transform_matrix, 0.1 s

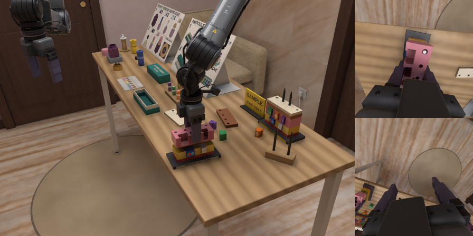R 390 42 1110, 0 0 -100, 0 -100 0, 94. L 213 476 916, 0 0 -100, -63 -78 0, 49. Base. Camera 937 906 1481, -71 -48 -51, -53 84 -5
right matrix: 1.000 0.000 0.000 0.390 0.000 -1.000 -0.001 0.042 0.000 0.001 -1.000 1.110; gripper: 0.094
left matrix: 0.778 -0.629 0.003 0.213 -0.629 -0.778 0.001 0.476 0.002 -0.003 -1.000 0.916; gripper: 0.049
base: 0.000 0.000 0.000

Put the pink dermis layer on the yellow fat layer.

right matrix: 1.000 0.000 0.000 0.390 0.000 -1.000 0.000 0.042 0.000 0.000 -1.000 1.110
left matrix: 0.778 -0.628 0.004 0.213 -0.628 -0.778 0.001 0.476 0.002 -0.003 -1.000 0.905; gripper: 0.038
